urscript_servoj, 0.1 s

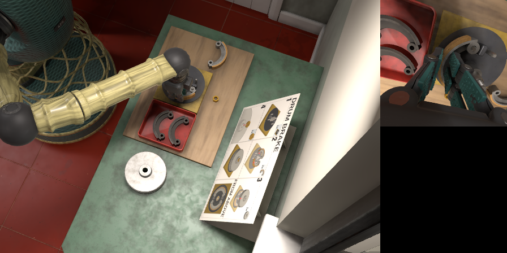R joints 123 27 65 102 -63 -76 53, 708 -15 85, 0 1 -100, -20 98 1, 15. Torso joints 437. Camera 1115 -612 1766, -17 29 -94, 85 53 1
servoj([2.1488, 0.4739, 1.1261, 1.7833, -1.0946, -1.3261, 0.9322])
rq_move(220)
set_torso([0.437])

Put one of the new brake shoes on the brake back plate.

rq_move(183)
